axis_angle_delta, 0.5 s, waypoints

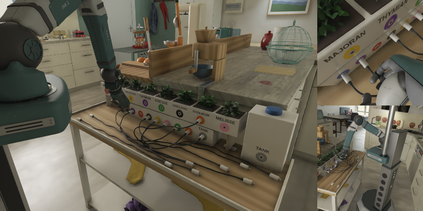R 391 420 80, -15 72 -68, 61 -48 -63, 14, tips 17 27 106, 17 67 108, 7 44 73. Base. Camera 143 -571 504, 40 83 -39, 90 -44 -1

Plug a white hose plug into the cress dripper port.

position: -7.3 4.6 -0.1; rotation: 0.09 -0.50 0.86 35.2; thumb: 0.1 0.0 0.0; index: 0.0 0.0 0.0; middle: 0.0 0.0 0.0
base: 0.0 0.0 0.0
